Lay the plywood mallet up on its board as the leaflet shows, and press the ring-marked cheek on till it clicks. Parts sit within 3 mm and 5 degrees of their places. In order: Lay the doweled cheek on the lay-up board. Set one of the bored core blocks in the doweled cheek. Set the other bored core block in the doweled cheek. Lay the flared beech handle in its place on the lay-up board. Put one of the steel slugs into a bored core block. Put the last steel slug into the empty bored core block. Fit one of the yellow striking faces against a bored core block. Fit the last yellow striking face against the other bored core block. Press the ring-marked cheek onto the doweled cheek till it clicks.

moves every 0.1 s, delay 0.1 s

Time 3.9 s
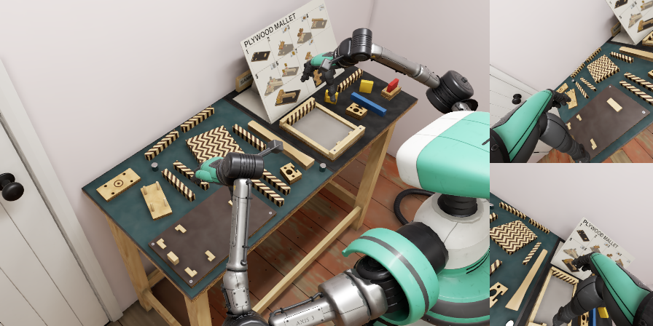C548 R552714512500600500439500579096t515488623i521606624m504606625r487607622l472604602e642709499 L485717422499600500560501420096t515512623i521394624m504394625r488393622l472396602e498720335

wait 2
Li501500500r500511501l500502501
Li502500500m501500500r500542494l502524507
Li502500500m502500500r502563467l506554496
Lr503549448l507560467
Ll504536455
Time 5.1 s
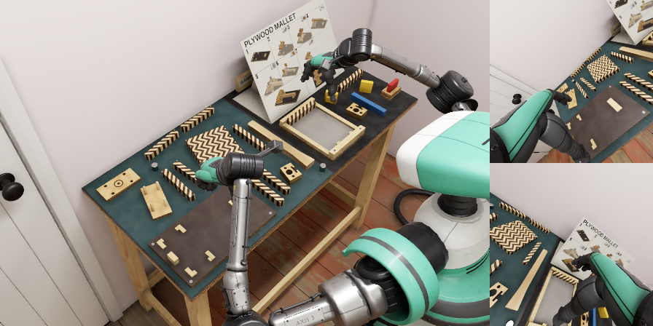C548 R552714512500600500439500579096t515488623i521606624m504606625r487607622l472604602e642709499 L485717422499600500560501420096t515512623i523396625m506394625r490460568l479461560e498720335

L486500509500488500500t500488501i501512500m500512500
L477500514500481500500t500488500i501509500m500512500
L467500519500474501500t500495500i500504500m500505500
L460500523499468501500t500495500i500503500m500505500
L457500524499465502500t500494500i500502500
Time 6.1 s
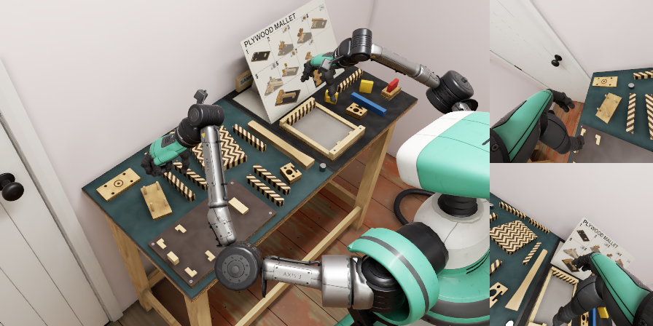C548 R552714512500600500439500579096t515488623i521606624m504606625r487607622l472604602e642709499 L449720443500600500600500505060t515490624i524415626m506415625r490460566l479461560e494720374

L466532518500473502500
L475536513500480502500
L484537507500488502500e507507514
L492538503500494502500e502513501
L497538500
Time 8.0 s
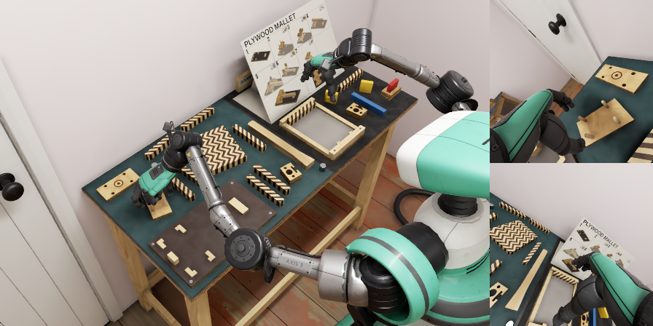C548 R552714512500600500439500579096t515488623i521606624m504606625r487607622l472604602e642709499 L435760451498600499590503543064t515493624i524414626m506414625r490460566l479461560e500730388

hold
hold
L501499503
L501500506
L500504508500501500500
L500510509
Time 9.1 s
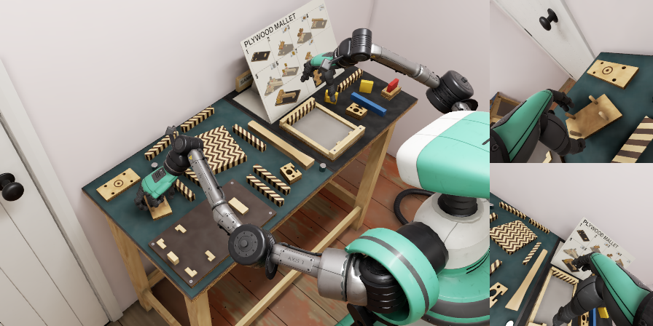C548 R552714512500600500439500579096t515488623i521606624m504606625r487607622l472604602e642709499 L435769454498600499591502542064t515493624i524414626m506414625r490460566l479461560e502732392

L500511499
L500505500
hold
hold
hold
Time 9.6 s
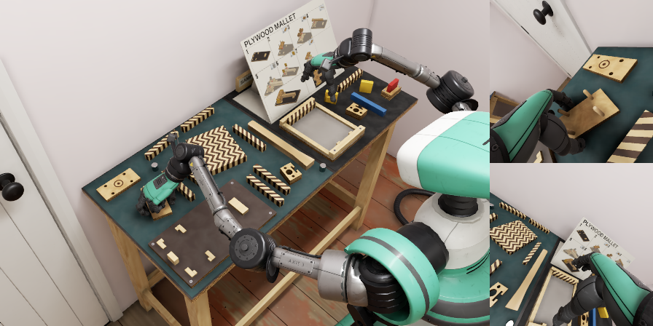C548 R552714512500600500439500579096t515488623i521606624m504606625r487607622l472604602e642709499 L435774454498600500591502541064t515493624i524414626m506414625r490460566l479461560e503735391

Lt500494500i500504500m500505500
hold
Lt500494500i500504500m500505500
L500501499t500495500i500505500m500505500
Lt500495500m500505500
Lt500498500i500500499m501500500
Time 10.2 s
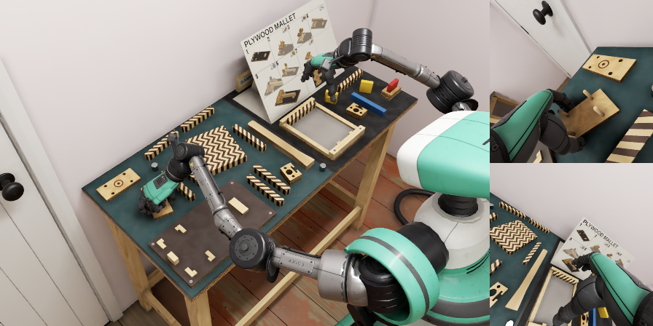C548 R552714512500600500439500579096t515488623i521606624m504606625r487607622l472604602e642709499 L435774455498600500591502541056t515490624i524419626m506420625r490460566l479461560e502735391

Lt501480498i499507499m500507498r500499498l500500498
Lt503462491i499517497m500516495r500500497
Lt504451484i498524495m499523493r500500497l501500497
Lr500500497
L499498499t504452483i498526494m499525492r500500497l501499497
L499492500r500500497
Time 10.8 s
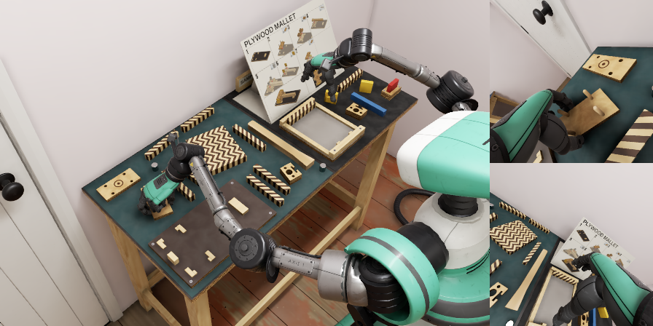C548 R552714512500600500439500579096t515488623i521606624m504606625r487607622l472604602e642709499 L436774454498600500591502541051t515487624i523420625m506420625r490460562l479461556e502735391

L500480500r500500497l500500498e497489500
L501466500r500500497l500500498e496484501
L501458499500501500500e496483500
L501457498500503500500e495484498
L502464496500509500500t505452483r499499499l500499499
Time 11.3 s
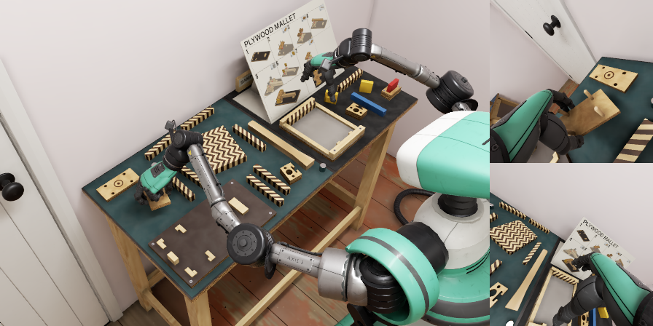C548 R552714512500600500439500579096t515488623i521606624m504606625r487607622l472604602e642709499 L436760454498600499592502540051t515487624i524420625m506420625r491460558l479460553e501729391

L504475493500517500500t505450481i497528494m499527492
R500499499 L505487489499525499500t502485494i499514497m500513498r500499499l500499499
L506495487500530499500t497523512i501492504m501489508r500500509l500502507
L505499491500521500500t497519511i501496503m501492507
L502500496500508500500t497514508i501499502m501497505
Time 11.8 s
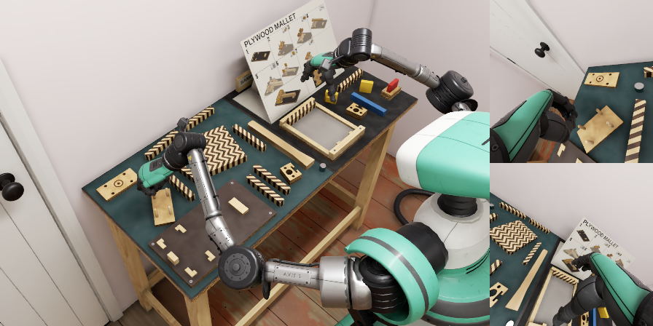C548 R552714512500600500439500579096t515488623i521606624m504606625r487607622l472604602e641709499 L438750449497600500600503503001t516456620i523439624m506441623r490460562l479461556e496729377

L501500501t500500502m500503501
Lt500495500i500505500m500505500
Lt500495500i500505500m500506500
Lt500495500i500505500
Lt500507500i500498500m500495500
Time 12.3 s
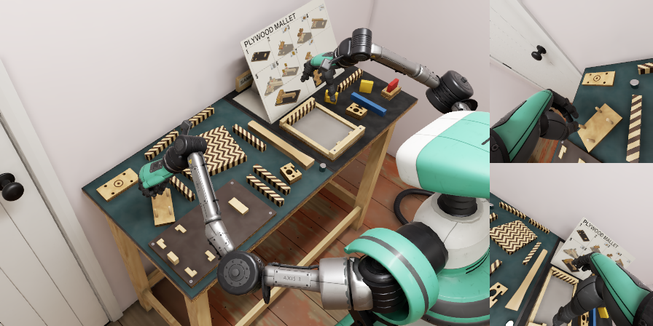C548 R552714512500600500439500579096t515488623i521606624m504606625r487607622l472604602e642709499 L438750449497600500600503500000t515459624i524443626m507446626r490459566l478461559e495730374

Lt500514500i500491500m500488500
Lt500518500i500485500m500483500
Lt500518500i500483500m500483500
Lt500518500i500483500m500483500
Lt500516500i500485500m500485500
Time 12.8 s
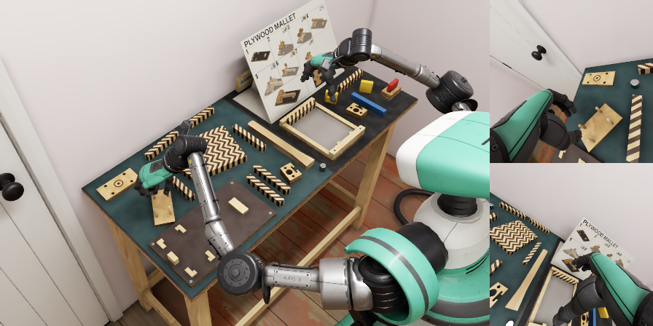C548 R552714512500600500439500579096t515488623i521606624m504606625r487607622l472604602e641709499 L438750449497600500600503500038t515479625i524426626m507426626r490459566l478461559e495730374

hold
hold
hold
hold
hold
L501502499500497500500
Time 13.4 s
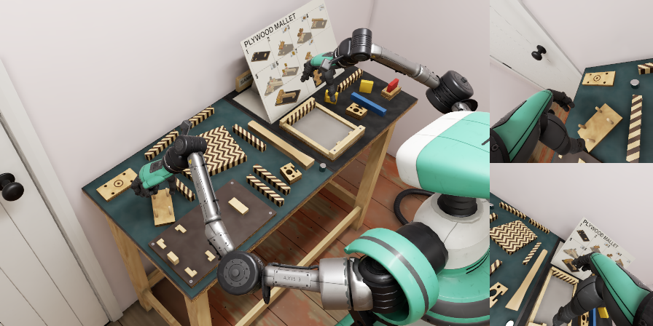C548 R552714512500600500439500579096t515488623i521606624m504606625r487607622l472604602e641709499 L438750449497600500600503500063t515493625i524414626m507414626r490459566l478461559e495730374

L502507498500493500500
L503514497500489500500
L503520496500487500500
L502524497500489500500
L502525498500493500500
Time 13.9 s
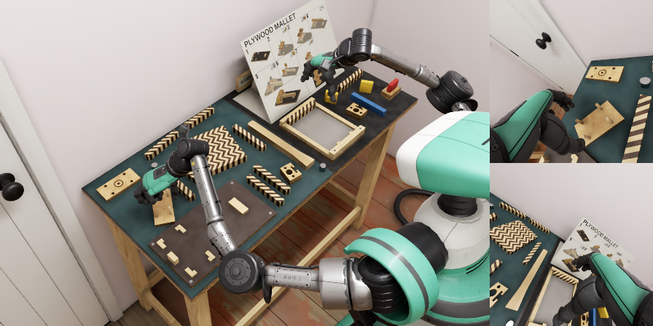C548 R552714512500600500439500579096t515488623i521606624m504606625r487607622l472604602e642709499 L439757448498600500599502516063t515493625i524414626m507414626r490459566l478461559e496732376

L502525499500497500500
L501525499
L500524500
L500522499
L500517500
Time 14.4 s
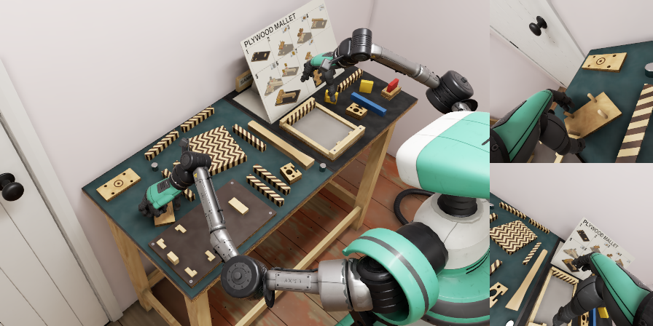C548 R552714512500600500439500579096t515488623i521606624m504606625r487607622l472604602e641709499 L439770448498600500598502520063t515493625i524414626m507414626r490459566l478461559e498738375

L500510500
L500504500
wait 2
Lt500499500m500501500
Lt500495500i500504500m500505500
hold
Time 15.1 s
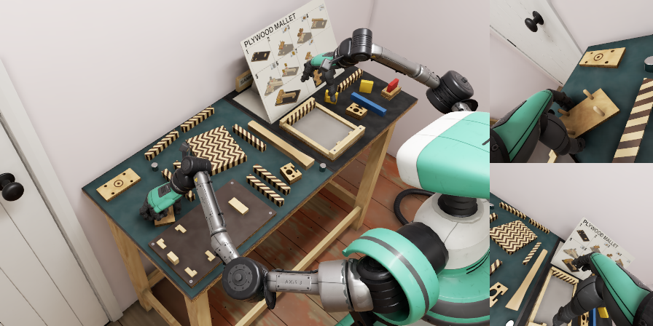C548 R552714512500600500439500579096t515488623i521606624m504606625r487607622l472604602e642709499 L439774448498600500598502520063t515492625i524414626m507414626r490459566l478461559e498740375

Li500505500m500505500
L500502499i500505500m500505500
Lt500495500i500505500m500505500
Lt500498500i499501500m500502500
Lt501478497i499509498m499509497r500500498l501499499
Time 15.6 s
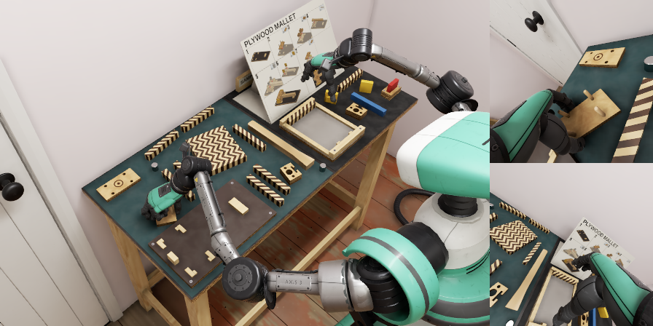C548 R552714512500600500439500579096t515488623i521606624m504606625r487607622l472604602e642709499 L440774448498600500598502520055t515491624i524421626m507421626r490459566l478461559e498740375

Lt503460491i498518496m499518494r500500497l501499497
Lt504450485i498523495m499522492r500500497
Lr500500497l500500497
Lt505450483i498525494m499524492r500500497
Lr500500497l500499498
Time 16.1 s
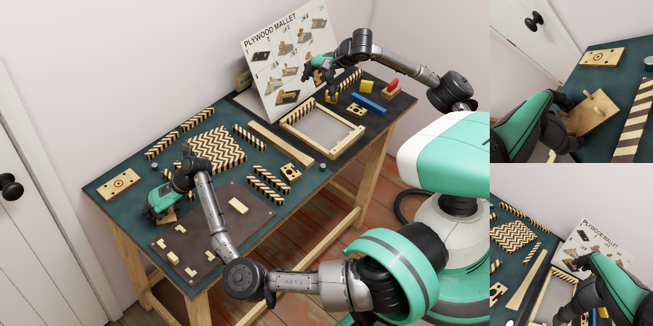C548 R553714512500600500439500579096t515488623i521606624m504606625r487607622l472604602e642709499 L440774448498600500598502520052t515489624i523422625m506423625r490459562l479460556e498740375

Lm500524492r500500497l501499498
hold
Lt504451483r500499497l500499498
L499497499
L499490499
L499477500r500499498l500499499
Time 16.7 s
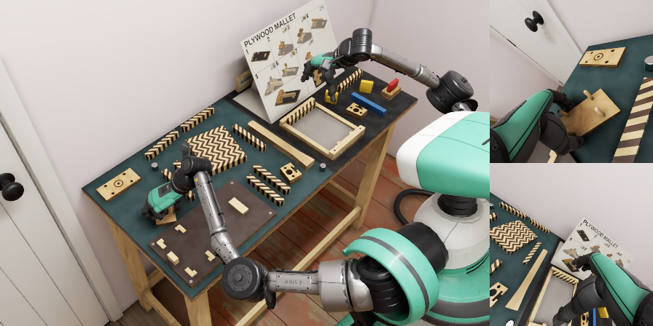C548 R552714512500600500439500579096t515488623i521606624m504606625r487607622l472604602e641709499 L440773448498600500598502521051t514488624i524422625m507422625r490459557l479459552e498740375

L500464500e496484503
L501456500500502501500e495481502
L502456498500504500500
L503466496500511500500
L503477493500519500500
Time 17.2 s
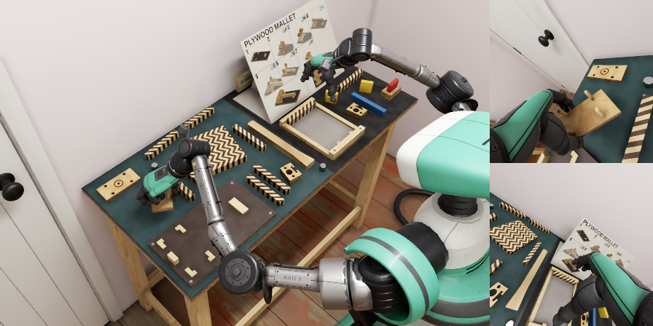C548 R552714512500600500439500579096t515488623i521606624m504606625r487607622l472604602e642709499 L440754447498600500599502516051t514488624i524422625m507422625r490458556l478458551e496733376

L504489490500527499500
L506496487500534499500
L507499486500537499500
L507500486501538499500
L506500486501538499500e503493460
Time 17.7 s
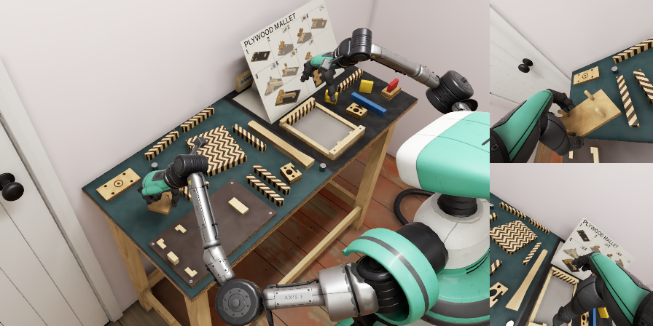C548 R552714512500600500439500579096t515488623i521606624m504606625r487607622l472604602e642709499 L443750441498600500592502460051t514488624i524422625m507422625r490458556l478458551e495732358

L506500486501537499500e503491467
L507499486501537499500
L507500486500538499500t506451483r499499500
L506500486500538499500
L506500487501538499500
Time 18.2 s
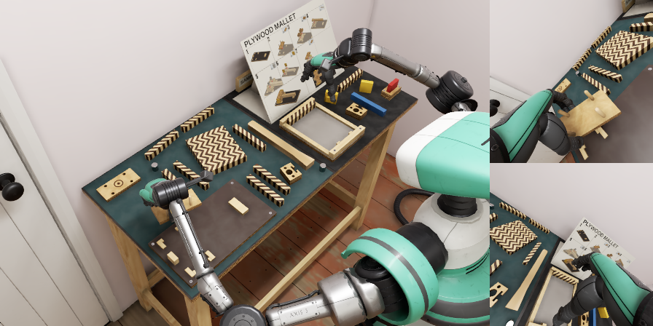C548 R552714512500600500439500579096t515488623i521606624m504606625r487607622l472604602e641709499 L446750434498600501544502410051t514488624i524422625m507422625r490457556l478458551e496728343

L506499487501538499500
L507500487500538499500
L507500487500538499500
L507500487500538499500
L507499487500537500500
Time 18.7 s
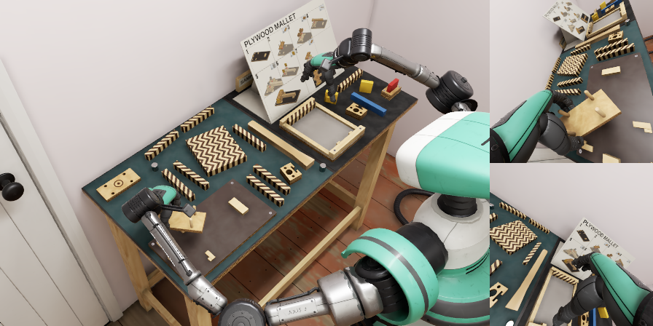C548 R552714512500600500439500579096t515488623i521606624m504606625r487607622l472604602e641709499 L450750427500600503476503403051t514488624i524422625m507422625r490457556l478458551e495730346

L508500488499535500500
L507504490499530499500
L505510492499523499500
L503518494499514500500
L501524497499506500500
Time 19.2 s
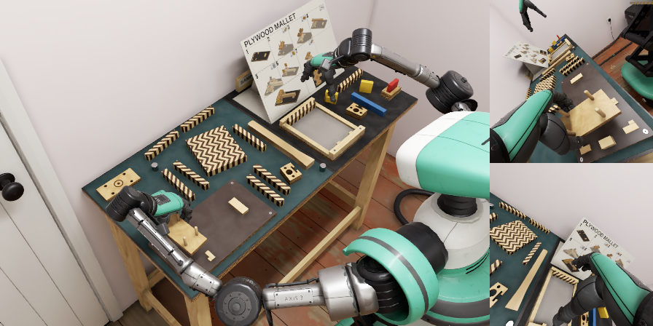C548 R552714512500600500439500579096t515488623i521606624m504606625r487607622l472604602e641709499 L453753422502600502430503429051t514488624i524422625m507422625r490457556l478458551e494729357

L501523499499502500500
L501517500
L500508500
L500502499
Lt507451483
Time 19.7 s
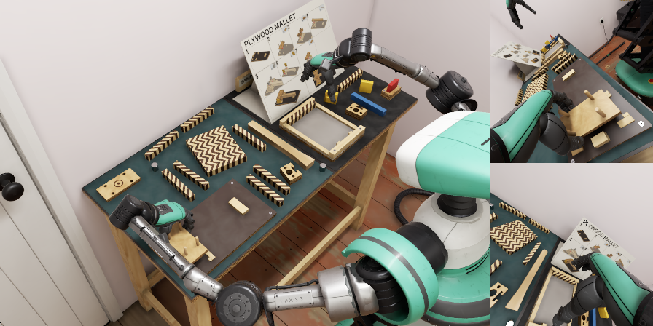C548 R552714512500600500439500579096t515488623i521606624m504606625r487607622l472604602e641709499 L453762421502600502428502431051t514488624i524422625m507422625r490457556l478458551e495732357

hold
hold
L500501501e500497499
L501504501500501500500
L501509502
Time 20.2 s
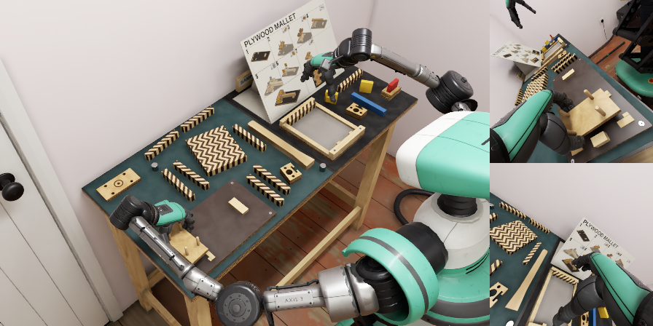C548 R552714512500600500439500579096t515488623i521606624m504606625r487607622l472604602e641709499 L453762421501600501428502431051t516488624i524422625m507422625r490457556l478458551e495732357

L501514502499501500500
L500512501
L500509500
L501506500
L501505500
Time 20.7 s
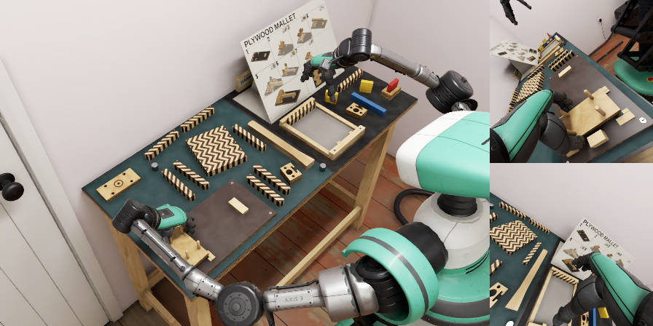C548 R552714512500600500439500579096t515488623i521606624m504606625r487607622l472604602e642709499 L453768422502600501427502432051t516488624i524422625m507422625r490457556l478458551e495733357

L500505500
L500505499
L500504499t504451483
L501502500
L501502500
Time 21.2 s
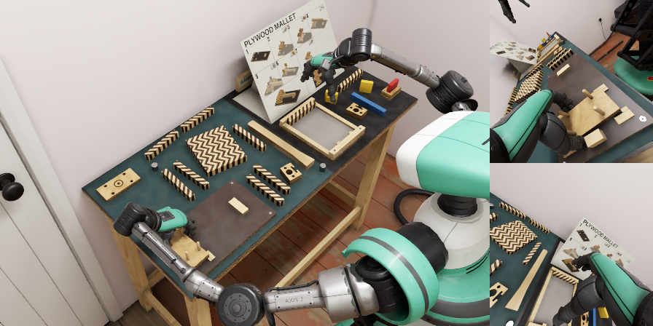C548 R552714512500600500439500579096t515488623i521606624m504606625r487607622l472604602e642709499 L453770422502600501427502432051t516488624i524422625m507422625r490457556l478458551e495734357

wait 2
L500500500
L500498500
L500497500
L500495500
hold
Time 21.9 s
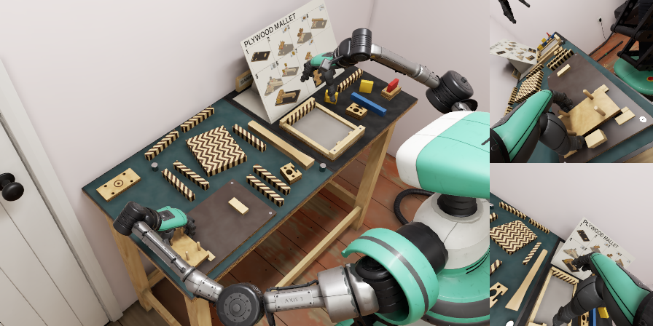C548 R552714512500600500439500579096t515488623i521606624m504606625r487607622l472604602e642709499 L453770422502600501427502432051t516488624i524422625m507422625r490457556l478458551e495734357

Lt503451483
hold
hold
L500498499500501500500
L500497499
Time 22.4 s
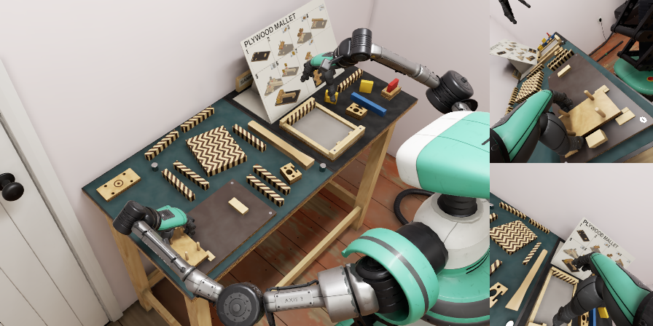C548 R552714512500600500439500579096t515488623i521606624m504606625r487607622l472604602e642709499 L453769422501600501427502432051t514488624i524422625m507422625r490457556l478458551e495734357

L501497500501501500500
hold
L500500500500501500500
L500503500
L500505500
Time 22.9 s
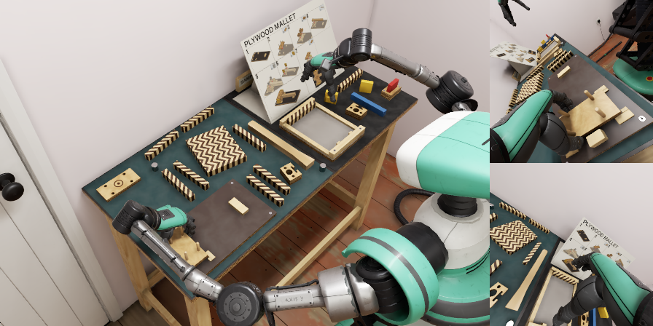C548 R552714512500600500439500579096t515488623i521606624m504606625r487607622l472604602e642709499 L453769422501600501425502433051t514488624i524422625m507422625r490457556l478458551e495734358

L500505500
L500505500
L500506500
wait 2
L500503500
L500500500
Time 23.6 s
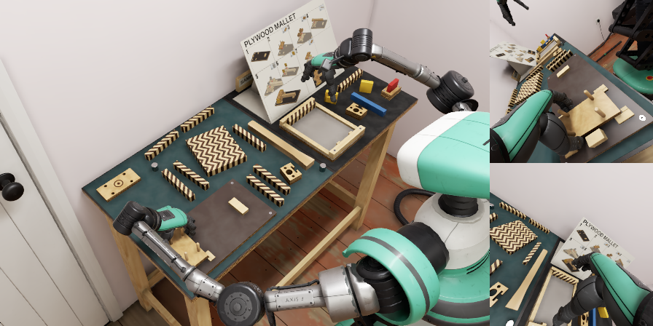C548 R553714512500600500439500579096t515488623i521606624m504606625r487607622l472604602e642709499 L453769422501600502425502433051t514488624i524422625m507422625r490457556l478458551e495734358

L500497500
L500495500
L500495500
hold
Lt506451483
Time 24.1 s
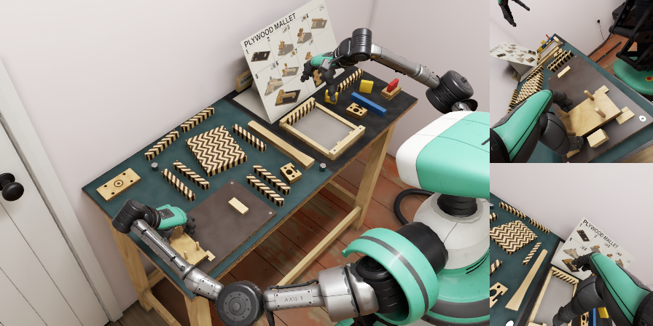C548 R552714512500600500439500579096t515488623i521606624m504606625r487607622l472604602e642709499 L453768422501600501425502433051t514488624i524422625m507422625r490457556l478458551e495734358

hold
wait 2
L501499499500499500500
hold
L500500499500498499500
hold
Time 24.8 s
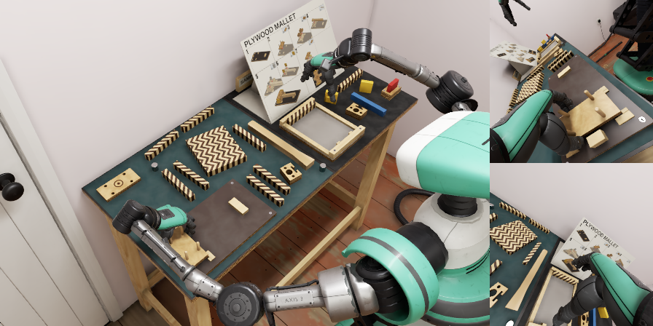C548 R552714512500600500439500579096t515488623i521606624m504606625r487607622l472604602e642709499 L453768422502600501426502433051t514488624i524422625m507422625r490457556l478458551e495734358

L500502500
L501504500
L501505500
L500505500
L500504500
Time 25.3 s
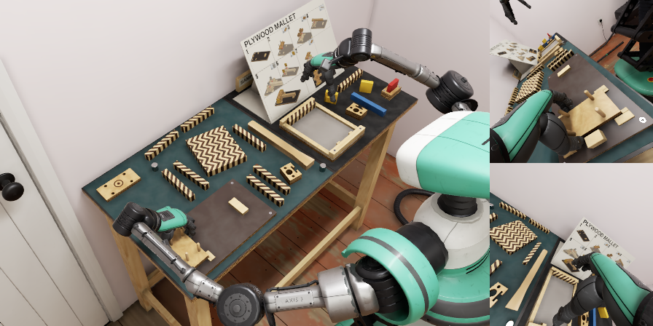C548 R552714512500600500439500579096t515488623i521606624m504606625r487607622l472604602e642709499 L453770422502600501427503432051t514488624i524422625m507422625r490457556l478458551e495735357

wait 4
L500501500t503473495i499513498m499513497
L500502500t499500500i500501500m500501500
Lt500501500i500499500m500499500
Lt500501500i500498500m500498500
L500502499t500501500i500498500m500498500
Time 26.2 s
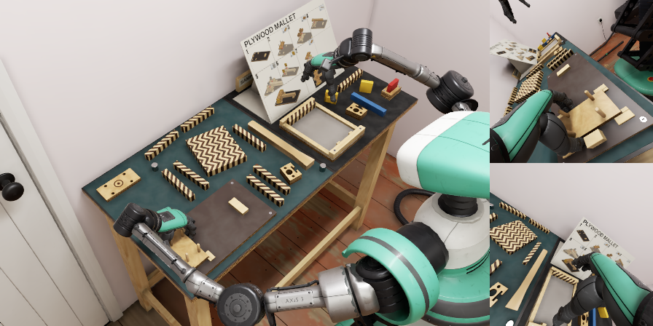C548 R553714512500600500439500579096t515488623i521606624m504606625r487607622l472604602e642709499 L453771422502600501427502432055t514491624i524421625m507421625r490457556l478458551e495735357

L500501499t500502500i500498500m500498500
L500495499t501507500i500492500m500492500r500502503l501502502
L500487500m500492500r501503504l500501503
L500474500500500500500t501502500i500496500m500496500r500502506l501502505
L501464501t500498500i499500500l500501504
L505461504500497500500t500497500r500501503
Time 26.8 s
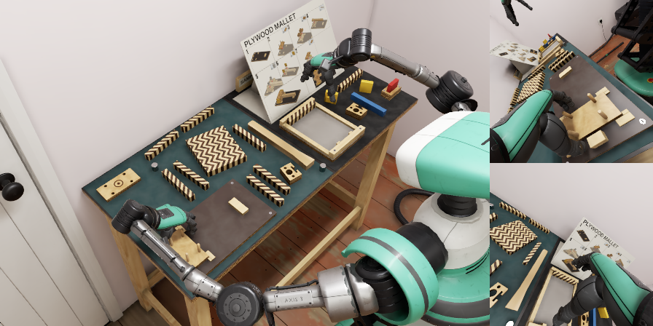C548 R552714512500600500439500579096t515488623i521606624m504606625r487607622l472604602e641709499 L453765422502600501427502432070t515497624i524412625m507412625r490460561l478460555e495733358

L510465508500494500500r500500502l500500502
L520475515500490500500t500498500i500501500r500500502e500497487
L531486524500484500500r500500502l500500502e502502479
L542495532500479500500r500500502e504506476
L549498537500476500500l501500501
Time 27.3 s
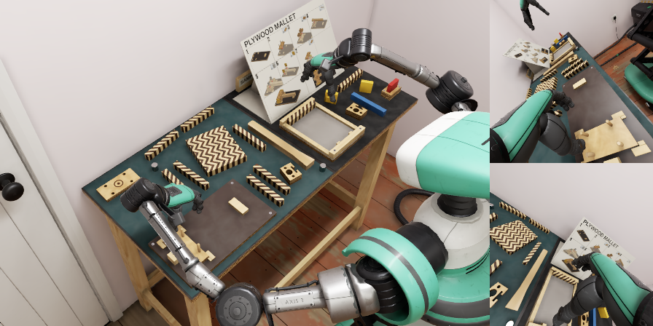C548 R552714512500600500439500579096t515488623i521606624m504606625r487607622l472604602e641709499 L461750428501600501438501422066t515494624i523413625m507413625r490460565l478460558e495730354

L552500539500474500500l501501501
L553500540501473500500
L553500540501473500500
L553500540501474500500
L554500540500474500500
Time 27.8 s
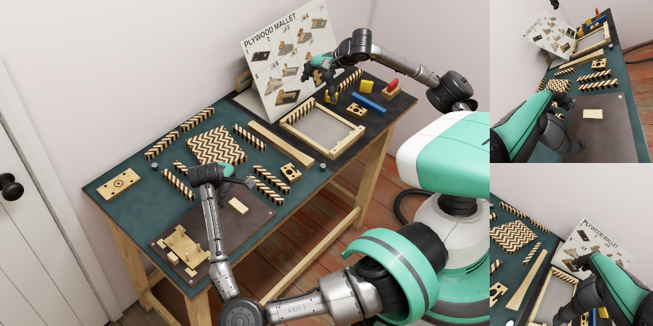C548 R552714512500600500439500579096t515488623i521606624m504606625r487607622l472604602e641709499 L489750448501600500481500402065t515493624i524413625m507413625r490460566l479461560e496733349

L554499540500474500500
L553499540500473501500
L552499540500473501500e506504559
L551499538500475501500e512501562
L547500535500477501500e517500561
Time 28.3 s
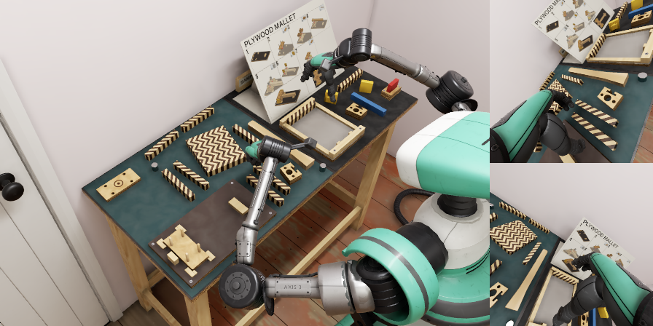C548 R552714512500600500439500579096t515488623i521606624m504606625r487607622l472604602e641709499 L517750469500600500529500404065t515493624i524413625m507413625r490460566l479461560e497737373

L538504528501481500500e519501549
L528511520501486500500e516503533
L515517511500492500500
L506523504500496500500
L502520500
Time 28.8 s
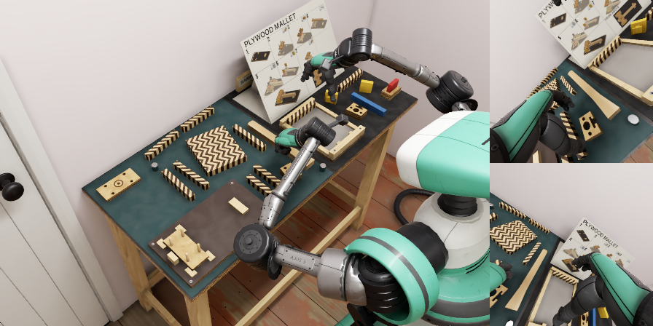C548 R552714512500600500439500579096t515488623i521606624m504606625r487607622l472604602e641709499 L535754482500600500556500417065t515493624i524413625m507413625r490460566l479461560e505738395

L500513499
L500506499
hold
hold
hold
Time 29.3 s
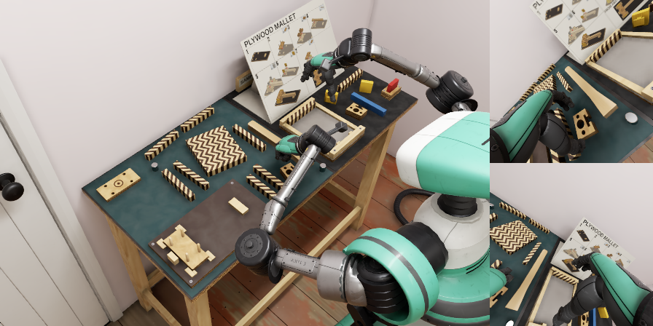C548 R552714512500600500439500579096t515488623i521606624m504606625r487607622l472604602e641709499 L535760482500600500557500418065t515493624i524413625m507413625r490460566l479461560e506741394

L500503501500501500500
L500507503
L500513504500502500500
L500517504
L499519502500501500500
L500518500
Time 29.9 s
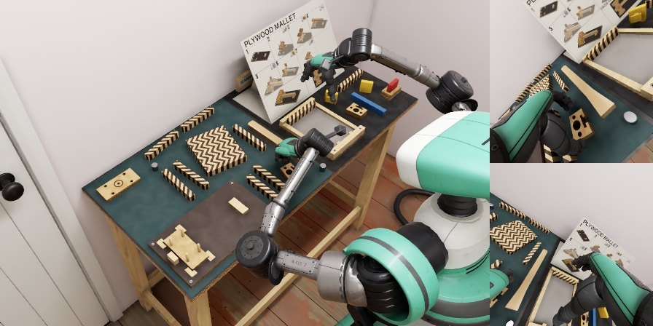C548 R552714512500600500439500579096t515488623i521606624m504606625r487607622l472604602e641709499 L535765484500600500555500417065t515493624i524413625m507413625r490460566l479461560e506743393

L500515499
L500509500
L500504500
hold
hold
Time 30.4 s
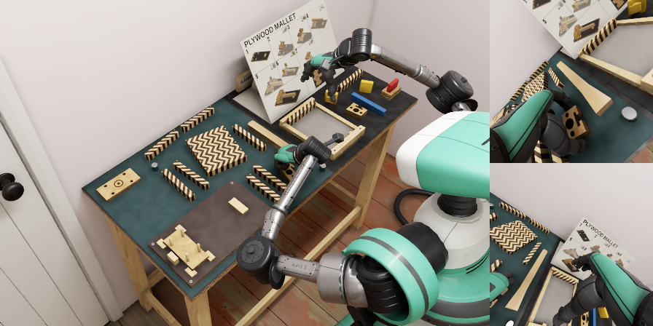C548 R552714512500600500439500579096t515488623i521606624m504606625r487607622l472604602e641709499 L535772484500600500555500417065t515493624i524413625m507413625r490460566l479461560e507746391

hold
Lt500494500i500505500m499505500
hold
Lt500495500i500505500m500505500
Lt500496500i500505500m500505500
Lt500501500i501500500m500505500
